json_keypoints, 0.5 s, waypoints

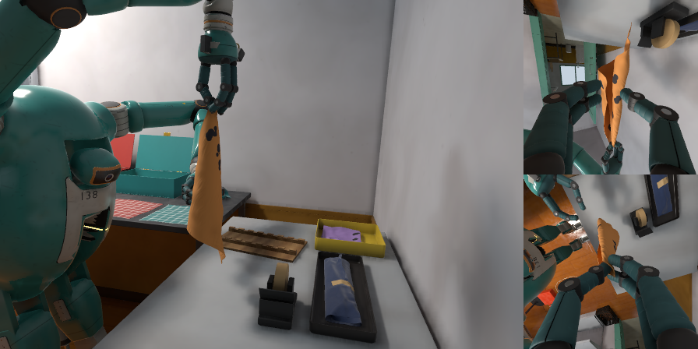R 482 -86 440, -1 0 -100, 93 -37 -1, 0, tips 0 -7 146, 12 4 148, -12 1 146. L 415 41 205, 34 -92 -21, 94 35 1, 26, tips 0 22 145, 12 -21 146, -12 -20 146. Base. Camera 694 -787 420, -15 97 -17, 99 16 5
{"right": {"points": [483.3, -85.5, 559.6, 472.8, -82.2, 439.7, 491.3, -89.6, 439.5], "thumb": [0.0, -7.2, 146.4], "index": [11.5, 4.5, 148.3], "middle": [-11.5, 1.0, 145.8]}, "left": {"points": [373.9, 151.0, 229.8, 436.6, 49.0, 205.3, 393.7, 33.1, 204.7], "thumb": [0.0, 22.1, 145.3], "index": [11.5, -21.0, 146.2], "middle": [-11.5, -20.4, 146.3]}, "base": [0.0, 0.0, 0.000]}

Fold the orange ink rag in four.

{"right": {"points": [483.2, -85.3, 559.6, 472.4, -81.9, 439.7, 491.4, -89.6, 439.5], "thumb": [0.0, 9.8, 137.6], "index": [11.5, -11.2, 141.1], "middle": [-11.5, -7.8, 141.5]}, "left": {"points": [369.0, 124.9, 231.4, 436.4, 25.9, 207.3, 394.3, 7.9, 206.8], "thumb": [0.0, 22.5, 144.9], "index": [11.5, -21.1, 146.2], "middle": [-11.5, -20.8, 146.4]}, "base": [0.2, 0.1, 0.000]}
